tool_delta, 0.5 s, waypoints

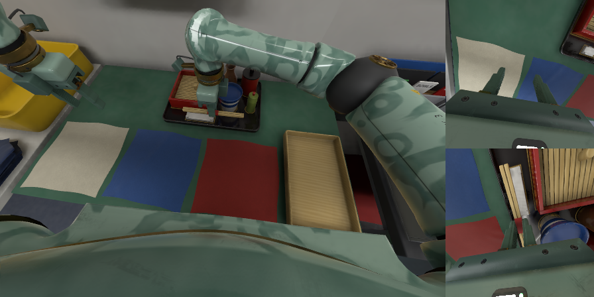R -33 374 316, -1 100 -1, 14 1 99, 13. L -350 291 271, 2 100 8, 100 -1 -9, 60. Base. Head 6 64. Camera 440, 0 90 44, 100 0 0

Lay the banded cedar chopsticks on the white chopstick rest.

R548508519499501500496 L500500500500500500500 B500500500 E500499
